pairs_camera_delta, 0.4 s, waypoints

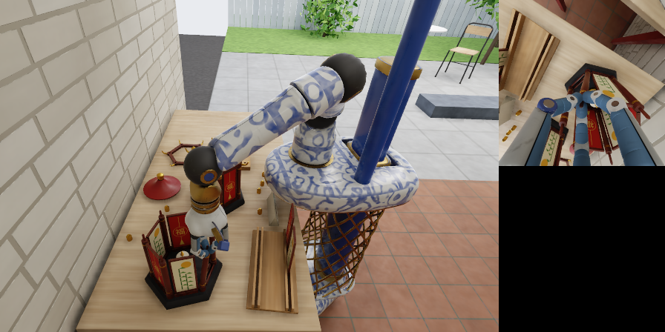R -101 200 682, -6 80 60, -100 -6 -3, 2, tips 0 -7 146, 9 4 147, -10 5 146. Base. Camera 765, 4 -80 -60

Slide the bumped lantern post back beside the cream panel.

position x=-5 y=+1 z=-2 rotation rx=+0.4 ry=+0.5 rz=-0.6 grip=-2 thumb thumb_x=+0 thumb_y=+8 thumb_z=-5 index index_x=-12 index_y=-7 index_z=-8 middle middle_x=+11 middle_y=-6 middle_z=-6 | base forward=+0 left=+0 turn_left=+0.0
